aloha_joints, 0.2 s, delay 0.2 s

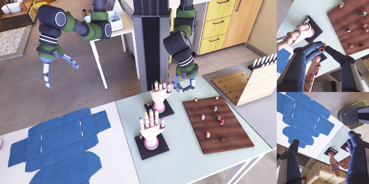R joints 3 14 115 -11 -91 -167, 565 -269 353, -1 0 -100, -94 35 0, 126, tips 0 -75 146, 12 74 147, -12 74 147. L joints -3 -4 114 -33 -101 -111, 440 243 219, -4 -11 -99, 26 96 -12, 5, tips 0 13 144, 12 -9 147, -12 -10 146. Torso joints 800. Base. Camera 1031 237 792, -67 -24 -71, -24 97 -10
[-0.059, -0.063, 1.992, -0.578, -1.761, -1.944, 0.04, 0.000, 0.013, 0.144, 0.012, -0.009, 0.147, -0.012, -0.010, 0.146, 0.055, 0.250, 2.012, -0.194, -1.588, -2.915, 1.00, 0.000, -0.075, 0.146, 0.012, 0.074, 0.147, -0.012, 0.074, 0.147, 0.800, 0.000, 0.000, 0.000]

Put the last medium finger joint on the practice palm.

[-0.214, -0.068, 2.149, -0.462, -1.699, -2.353, 0.00, 0.000, 0.003, 0.141, 0.012, -0.001, 0.144, -0.012, -0.003, 0.144, 0.055, 0.250, 2.011, -0.194, -1.587, -2.914, 1.00, 0.000, -0.075, 0.146, 0.012, 0.074, 0.147, -0.012, 0.074, 0.147, 0.800, 0.000, 0.000, 0.000]
